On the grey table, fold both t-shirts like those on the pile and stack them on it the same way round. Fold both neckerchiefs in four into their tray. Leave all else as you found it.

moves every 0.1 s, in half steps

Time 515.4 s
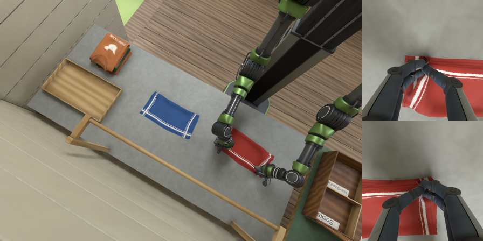C576 R573782283496600494417500556000t500495642i512505644m488505645e599705371 L630782243496600494417500556000t500508645i512497646m488497646e688699308

Rt500508495i500494496m500494496 L502500502t500486492i500509494m500509494
Rt500492502i500509501m500508501 Lt500504498i500492499m500492499
Rt500480504i500517502m500516502 Lt500517501i500480501m500480501
Rt500478504i500520502m500520502 Lt500520502i500478501m500478501
R500498502t500485502m500514501 Lt500515502m500484501
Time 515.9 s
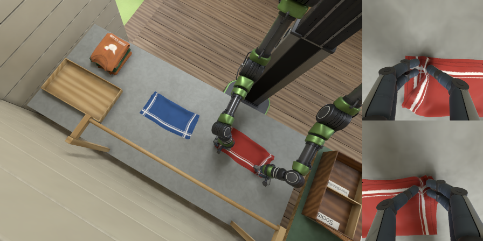C576 R573782283496600494417500556022t500479645i512519646m488518646e599706371 L630782243496600494417500556022t500521645i512482646m488481646e688699308

Ri500507501 Lt500506500i500493500m500493500
Rt500499500m500502500 L500498502t500501500
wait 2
R498498502i500499500 L502498502
hold
R499498504 L504498501
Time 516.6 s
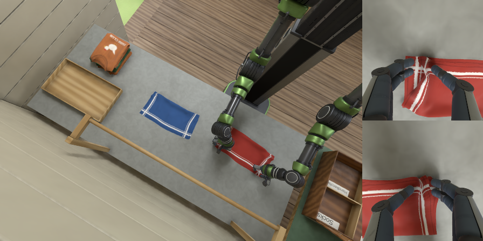C576 R573782283496600494417500556034t500474645i512525647m488525646e599705371 L630782243496600494417500556035t500526645i512475646m488475647e688699308

R499498504 L504500501
R499498504
R499498504 L504500501
R499498504 L504498499
hold
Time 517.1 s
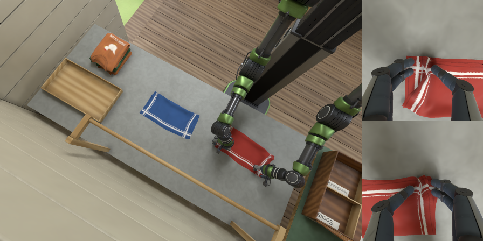C576 R572782283496600494417500556034t500474645i512525647m488525646e599706371 L631782242496600494417500556035t500526645i512475646m488475647e688699308

R498498502
hold
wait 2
R500490502 L502490502
R501482504 L502480502
R501468504 L502468502
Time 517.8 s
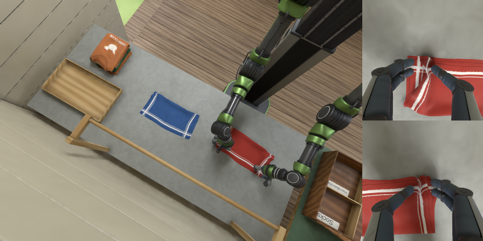C576 R572781283496600494417500556034t500474645i512525647m488525646e599706372 L631781242496600494417500556035t500526645i512475646m488475647e688700308

R499456504 L502456502
R498448502 L504448501
R499446504 L504446501
R499454504 L505454503
R501462504 L502462502
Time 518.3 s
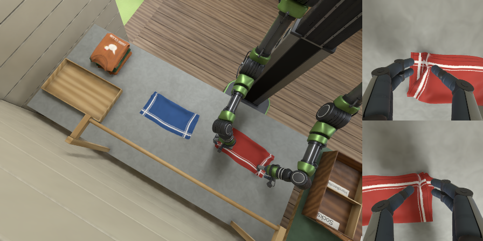C576 R572772284496600494417500556034t500474645i512525647m488525646e599707373 L632772242496600494417500556035t500526645i512475646m488475647e690701310

R500476502502498500500 L502474502
hold
hold
R500496502
hold
hold
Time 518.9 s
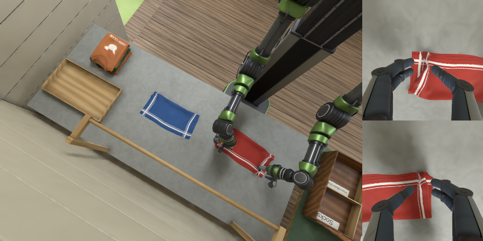C576 R572770284496600495417500555034t500474645i512525647m488525646e599706373 L632770242496600494417500556035t500526645i512475646m488475647e690702311

hold
hold
R512500512500502500500t500492500i500509500m500508500 L495500507500500498500t500509500i500491500m500491500
R522500523500504500500t500486500i500514500m500514500 L488500510502502498500t500514500i500486500m500486500
R541500538 L476500516505504495500m500488500
R555500549500506500500 L467500522507504495500
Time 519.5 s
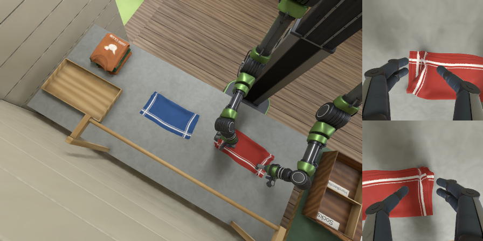C576 R575770287496600495417500556059t500461645i512537647m488537646e601708376 L630770243498600496418500557059t500539645i512463646m488463647e689701311

R570504555500508500500 L460502527509506492500
R580506553500508500500 L455504532511508492500
R583506545502508500500 L449506535511508492500
R583506535502508500500 L448506537511508492500
R585508520 L444508540
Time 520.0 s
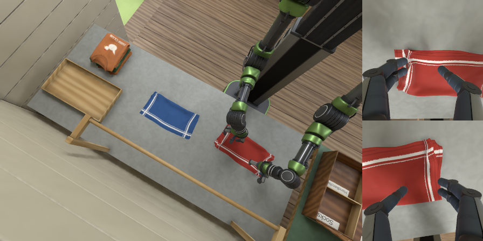C576 R590771296496600496421499561062t500460645i512539647m488539646e609713388 L621771249503600503420501560062t500540645i512461646m488461647e682697307

R590508507 L442508542
R596510494 L439508545
R601510485 L439510549
R603514476 L441512547
R601518471 L445516544
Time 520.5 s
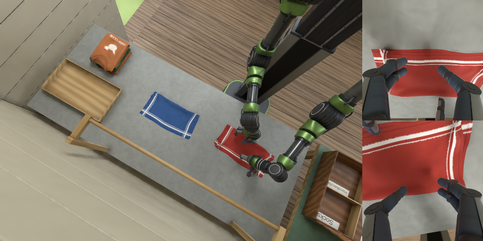C576 R608773294496600496421499562062t500460645i512539647m488539646e614714392 L609773258504600504421501561062t500540645i512461646m488461647e675694308

R590522468 L453520536
R576526471 L463524531
R558528474 L475528522
R543526480 L485526517
R527518489 L491518510
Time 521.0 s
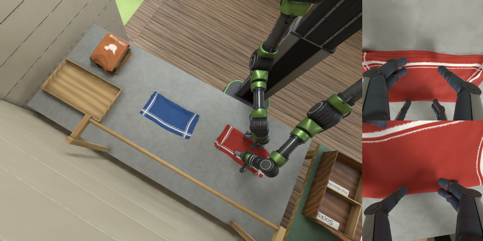C576 R620778288496600496421499562062t500460645i512539647m488539646e616713387 L603778262504600504421501561062t500540645i512461646m488461647e670692308

R513510496
hold
hold
hold
R500500500 L502500502
R500508500 L502506502
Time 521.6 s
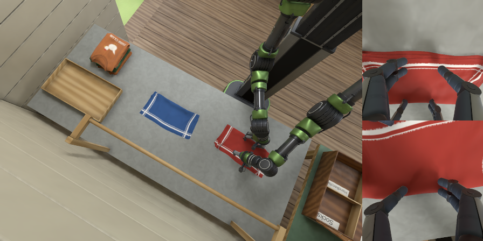C576 R622779288496600496421499562062t500460645i512539647m488539646e616713387 L602780263504600504421501561062t500540645i512461646m488461647e670691308

R500518500 L502514500
R500526500 L500522500
R500530500 L500524500
R500524500 L500522502
R500518502 L500514502
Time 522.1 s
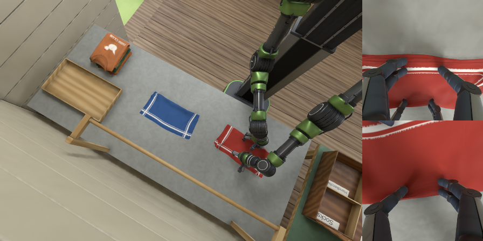C576 R622783287496600496421499562062t500460645i512539647m488539646e616713385 L602783262504600504421501561062t500540645i512461646m488461647e667686305

R501514504 L502510502
R501512504m500500501 L505508503i500500501
R501508504 L505504503
hold
R501508504500500498500
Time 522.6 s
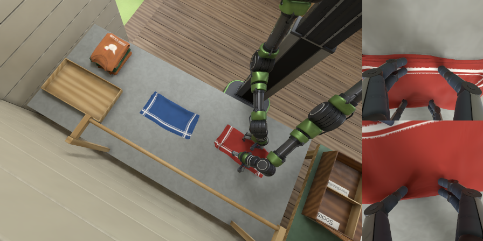C576 R622783287496600496421499562062t500460645i512539647m488539646e616712385 L602783262504600503421501561062t500540645i512461646m488461647e665684304

Rm500500502 Li500500502
hold
Lt500500501
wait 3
R501508504t500505500i500495500m500495501 Lt500495499i500505500m500505500
R501506504m500495500 L505504503
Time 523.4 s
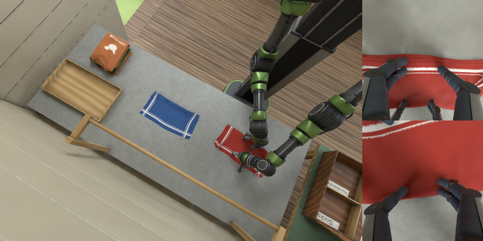C576 R622783287496600496421499562061t500461645i512538647m488539646e616712385 L602783262504600503421501561061t500539646i512461647m488462647e666685304

Rt500505500i500495500 L503502504t500495500m500505500
Rt500505500i500495500m500495500 Lt500495500i500505500m500505500
Rt500505500i500495500m500495500 L503502506t500495500m500505500
Rt500505500i500495500m500500501 Lt500495500i500500501m500505500
Rt500505500i500494500 Lt500495500m500505500
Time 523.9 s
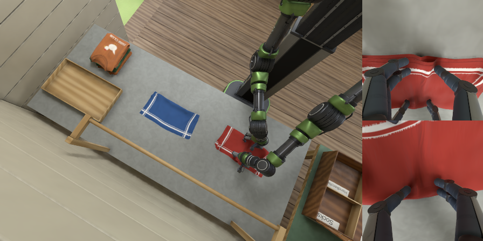C576 R622783287496600496421499562049t500468645i512531647m488537646e616713385 L602783262504600503421501561048t500532645i512464646m488469647e666685304

R501504504t500505500i500494500 L505504505t500495500m500505500
Rt500505500i500494500 Lt500495500m500505500
R501506504t500505500i500494500 Lt500495500m500505500
Rt500505500i500494500 Lt500495500m500505500
Rt500505500i500494499 L505502505t500495500m500505500
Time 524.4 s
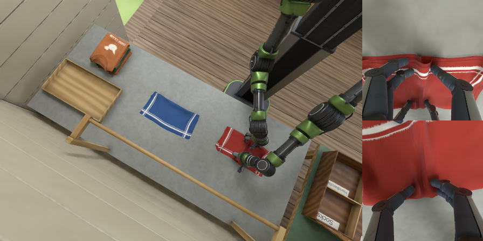C576 R622783287496600496421499562038t500475646i512523647m488537646e616713385 L602783262504600503421501561037t500524645i512464646m488476647e666685304

Rt500505500i500494499 Lt500495500m500505500
Rt500505500i500494499 Lt500495500m500505500
Rt500505500i500494500 L505504505t500495500m500505500
Rt500505500 Lt500495500i500499500m500506500
Rt500505500i500494500 Lt500495500m500506500
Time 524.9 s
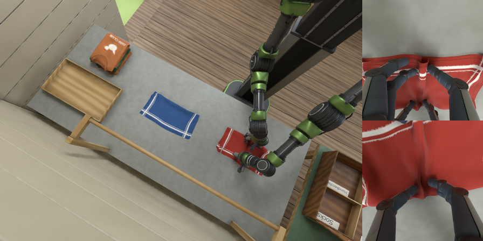C576 R622783287496600496421499562028t500482646i512518647m488536646e616713385 L602783262504600503421501561027t500517645i512464646m488482647e666685304

Rt500505500i500494499 Lt500495500m500506499
Rt500505500i500493499 Lt500495500m500507499
Rt500505500i500493499 Lt500495500
Rt500505500i500493499 Lt500495500m500506500
Rt500506500i500498499m500502500 L505502503t500494500m500506500
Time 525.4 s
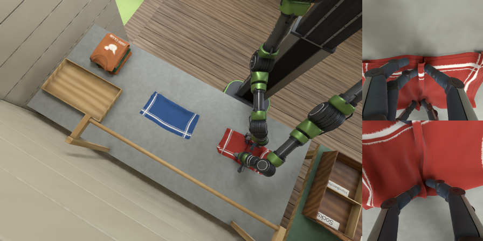C576 R622783287496600496421499562020t500488646i512515648m488536646e616713385 L602783262504600503421501561019t500511646i512465646m488487647e666685304

Rt500506500 Lt500494499m500507499
Rt500506499 Lt500493499m500502499
R501506506t500506499 L505504503t500497499i500501500m500503499
Rt500506499 Lt500495498i500504500m500505498
R501506506t500502499i500497499m500499500 Lt500493496i500507499m500508497
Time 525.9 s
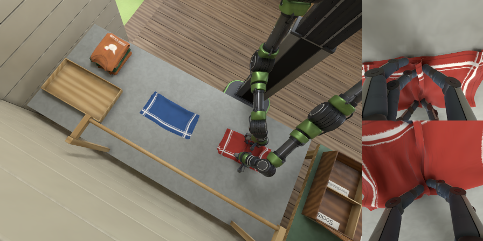C576 R622783287496600495421500562014t500495646i512516647m488536646e616713385 L602783262504600504421501561013t500507646i512464646m488489647e666685304

Rt500505497i500494498m500496500 L505504503t500492496i500507499m500508497
R501508506t500507496i500491497m500493500
Rt500507496
hold
Rt500505498 Lm500508498
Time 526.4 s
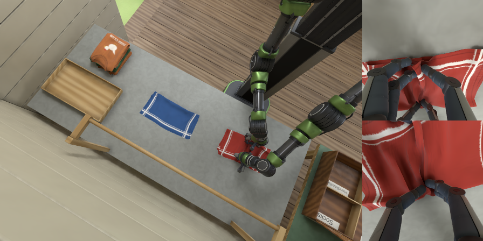C576 R622783287496600496421500562007t500498643i512513646m488531646e616713385 L602783262504600504421501561008t500505644i512470646m488491646e666685304

R503506504
L503504504
Ri500493498 Lt500493497
hold
Rm500498500
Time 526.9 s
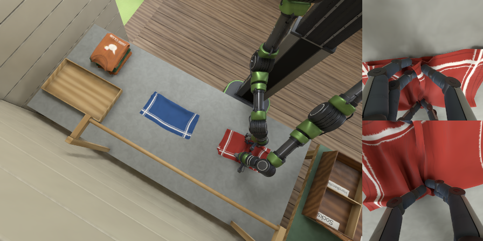C576 R622783287496600496421500562006t500499643i512513646m488530646e616713385 L602783262504600504421501561008t500505644i512470646m488491646e665684303

hold
L503502504
R503508504
hold
hold
R503506506m500498500
L503504504i500501500
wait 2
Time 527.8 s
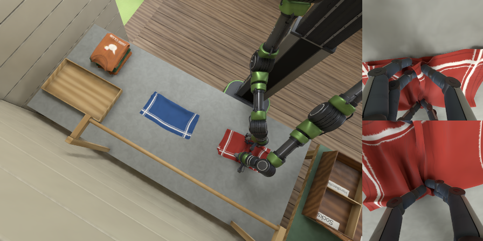C576 R622783287496600496421500562005t500499643i512513646m488530646e616713385 L602783262504600504421501561007t500505644i512471646m488491646e665684303

hold
hold
R501508504 L503502504
hold
hold
R503506504
hold
L503504504
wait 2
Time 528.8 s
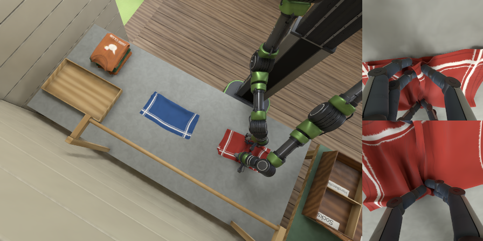C576 R622783287496600496421500562005t500499643i512513646m488530646e616713385 L602783262504600504421501561007t500505644i512471646m488491646e665684303

hold
hold
Rt500510495i500488496m500493499 Lt500487494i500506499m500513496
Rt500517490i500482493m500486497 L503502504t500480488i500513497m500519492
Rt500519488i500480491m500485496 Lt500478486i500515496m500521490
R501506506t500518488i500479491m500488497 Lt500478486m500522490
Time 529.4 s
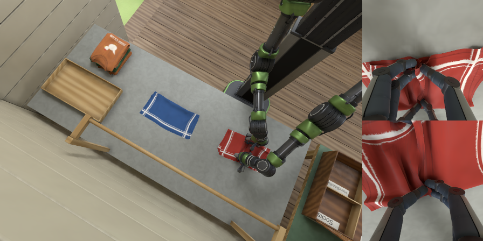C576 R622783287496600495421500562000t500502642i512513646m488522644e616713385 L602784262504600504421501561000t500503644i512481643m488490646e665684303

Rt500518489 Lt500478487
L503500504i500505499
Ri500478491 L503502504
Lm500523490
Li500506499
hold
Rt500518488m500490497 Li500506498
Lm500524490
hold
Lt500478486
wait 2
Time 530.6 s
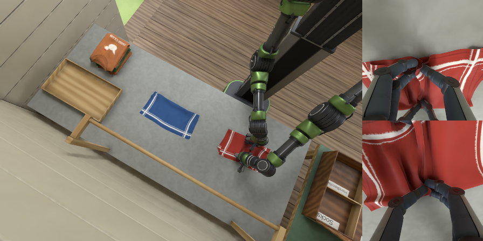C576 R622783287496600495421500562000t500502642i512513646m488522644e616713385 L602783262504600504421501561000t500503644i512482643m488490646e666685304

R501500506 L503496504
R501494506 L503490504
R501484506500500500500 L503480504
R501472504 L503470504502500500500t500477486
R503462504t500519488 L503460504
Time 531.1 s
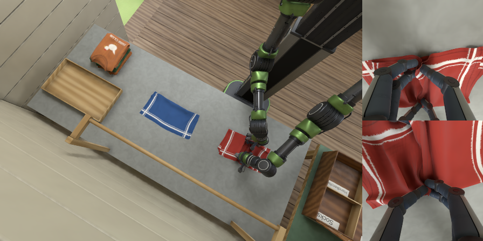C576 R621781287496600495421500562000t500503642i512513646m488520644e616713386 L602781262504600504421501561000t500502644i512483643m488490647e668688306

R502456502498500502500 L505454503i500505499
R500456502i500477490 L505454503502500500500m500525489
R500458502 L505456503
R500464500 L503464504
R500472502 L503472504502500500500
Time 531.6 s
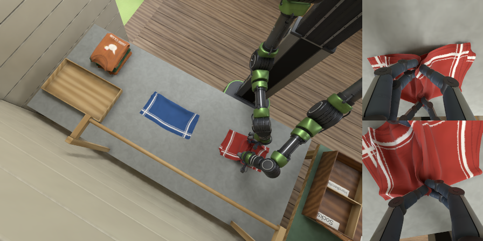C576 R621773287495600495421500562000t500503642i512513647m488520644e616713387 L603773263504600505421500561000t500501644i512483643m488490648e671692309

R500482500 Li500506499m500526488
R500490502 L502488502
Lt500478486i500506498
Lt500478487m500527487
hold
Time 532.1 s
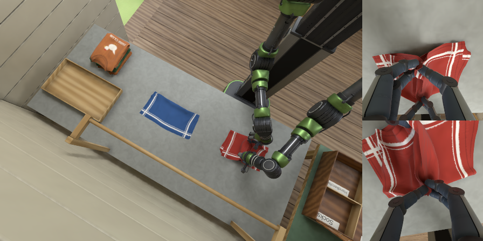C576 R621772287495600495421499562000t500503642i512513647m488520644e616713387 L603771263504600506421500561000t500499643i512484643m488488649e672693310

Lm500528486
Lt500479487i500506498m500529486
R500498502 L500498502
R500492502 L500492502
R500482502 L500482502m500530486
R500468502498500500500 L500468502
R502458502 L500458502
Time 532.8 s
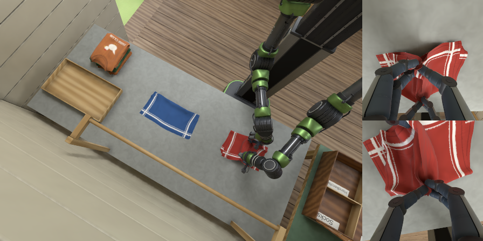C576 R621769287495600494421500562000t500503642i512513647m488520644e616713387 L603769262504600506421500561000t500498643i512484643m488488650e672693310

R502448502 L502448502502502498500
R502440502 L502440502i500507498
R500436502498500502500 L500436502
R500434500 L500434502
R500434502 L500434502
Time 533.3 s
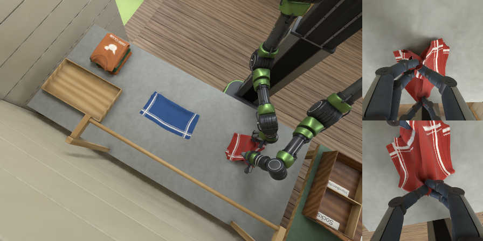C576 R621758287494600493421500562000t500503642i512513647m488520644e616713388 L603758262505600507421500562000t500498643i512484644m488488650e673694311

R500434502498498500500 L500434502502500498500
R500432502 L500434502
R500432502 L500434502
R500432500498500502500 L500434502
R500434500 L500434502502500500500
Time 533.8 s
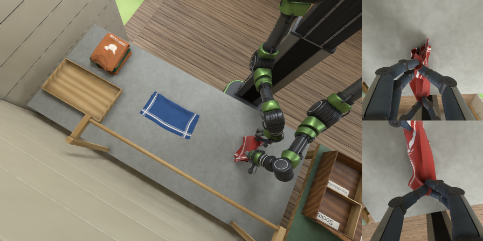C576 R621745287494600492421500561000t500503642i512513647m488520644e616713386 L602745263506600507421500562000t500498643i512484644m488488650e673694311

R502438502 L500438502
R502442502 L502442502
R502452502 L502452502
R500462502 L500462502
R500476502 L500476502
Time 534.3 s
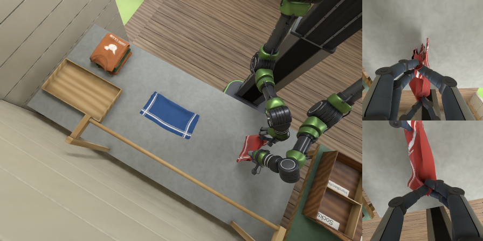C576 R621735287493599492421500561000t500503642i512513647m488520644e616712383 L602736262506599508421500562000t500498643i512484644m488488650e672693310

hold
L500494502500500498500
R500498502498500500500
hold
hold
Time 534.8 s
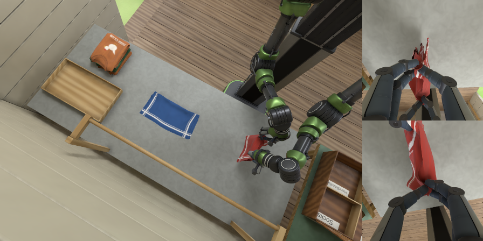C576 R621735287493599491421500561000t500503642i512513647m488520644e616712382 L602735262507599508421500562000t500498643i512484644m488488650e671693309

hold
hold
hold
hold
hold
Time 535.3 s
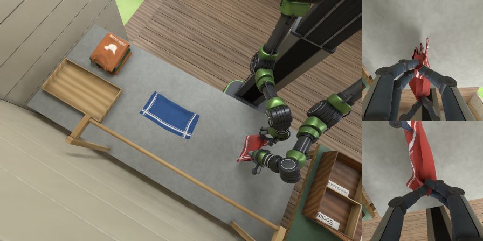C576 R621735287493599491421500561000t500503642i512513647m488520644e616712382 L602735262507599508421500562000t500498643i512484644m488488650e671693309

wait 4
R502498502
hold
hold
L502498502
R506496501500496500500 L510494500500496500500
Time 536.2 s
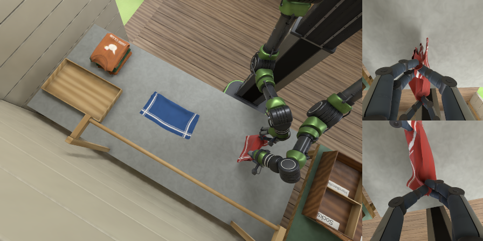C576 R621735287493599491421500561000t500503642i512513647m488520644e616712382 L602735262507599508421500562000t500498643i512484644m488488650e671693309

R510492500500492500500 L518492497500492500500
R518488499500486500500 L531486493500486500500
R526484498500482498500 L543484489500482500500
R532480497500478498500 L554480485500476500500
R536476496500474498500 L560478482500474500500
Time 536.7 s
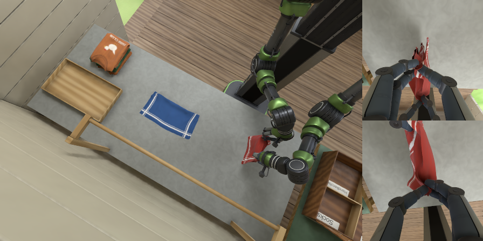C576 R625732286495599491415501553000t500503642i512513647m488520644e617711380 L609732260506599509415500553000t500498643i512484644m488488650e675695310

R537474494500472498500 L566476481500472500500
R537474494500472498500 L568474480500470498500
R539474493500470498500 L568474480500470498500
R539474493500470498500 L568474480500470498500
R539476493500470498500 L568474480500470498500
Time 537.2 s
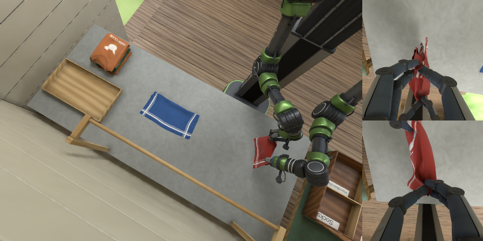C576 R633728284498599490406502535000t500503642i512513647m488520644e618709375 L622728256504599510407501535000t500498643i512484644m488488650e682699311

R537474492498470498500 L568476482500470498500
R537474492498470498500 L568474482500470498500
R537474492500470498500 L568476484500470498500m500530485
R537474492500470498500m500491497 L568474484500470498500
R537474490500470498500 L568476484499472496500
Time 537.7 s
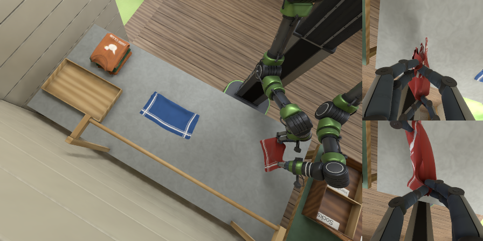C576 R640723282501599489401503516000t500503642i512513647m488520644e619707369 L635723252503599510401502516000t500498643i512484644m488488650e689702312

R535476490500472498500 L565476487499472496500
R531478491500474498500 L559478488500474498500
R525480494500480500500 L549480490500478498500
R519486495500484500500 L537486494500484498500
R514490498 L524490498500490498500
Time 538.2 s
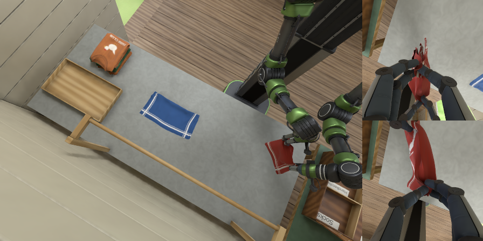C576 R645719280503599489400503501000t500503642i512513647m488520644e621704364 L645720250503599511400503501000t500498643i512484644m488488650e694704313

hold
hold
hold
L500498502
hold
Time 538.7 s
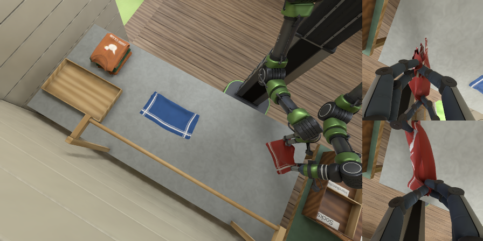C576 R646719280503599489400503500000t500503642i512513647m488520644e621704363 L646719250503599511400503500000t500498643i512484644m488488650e694704313

hold
hold
R499498504
hold
hold
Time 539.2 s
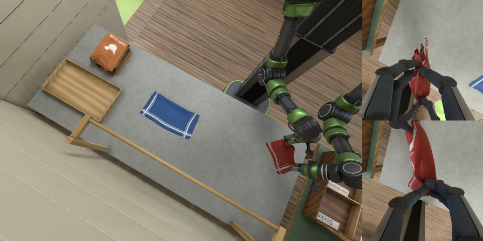C576 R646719280503599489400503500000t500503642i512513647m488520644e621704363 L646719250503599511400503500000t500498643i512484644m488488650e694704313

hold
hold
hold
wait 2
B500498500
B501494500
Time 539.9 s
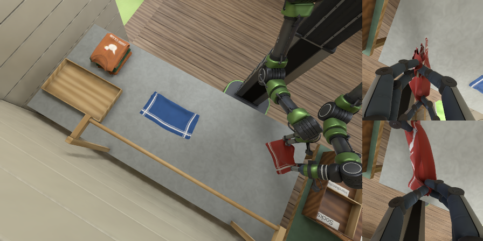C576 R646719280503599489400503500000t500503642i512513647m488520644e621704363 L646719250503599511400503500000t500498643i512484644m488488650e694704313

B501488500
R495498505 B501481500
B502474499
B503468499
B503462499
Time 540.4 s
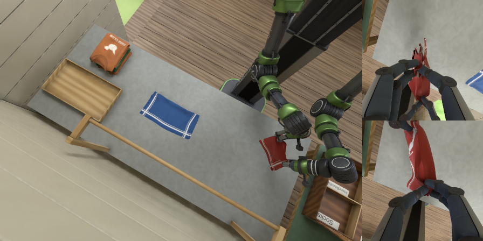C576 R634719286503599489400503500000t500503642i512513647m488520644e611704368 L634719255503599511400503500000t500498643i512484644m488488650e684704317

B503457499
B504452499
B505447499
B505442499
B505438499
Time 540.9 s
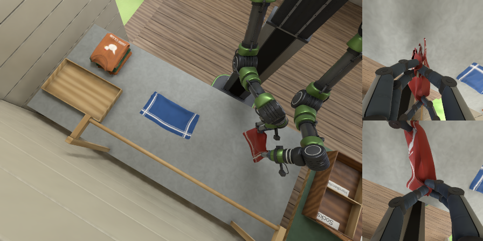C576 R610719297503599489400503500000t500503642i512513647m488520644e588704379 L610719266503599511400503500000t500498643i512484644m488488650e661704328

B505434499
B505431499
B506428498
B506426498
B506424498
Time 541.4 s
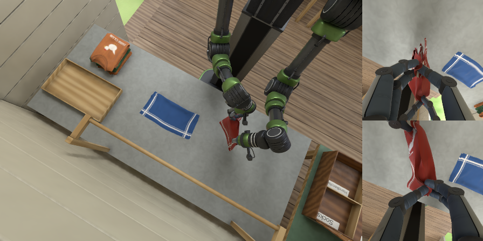C576 R576719313503599489400503501000t500503642i512513647m488520644e556704395 L576719283503599511400503501000t500498643i512484644m488488650e628704344

B506423499
B506422499
B506422499
B506423498
B506424498
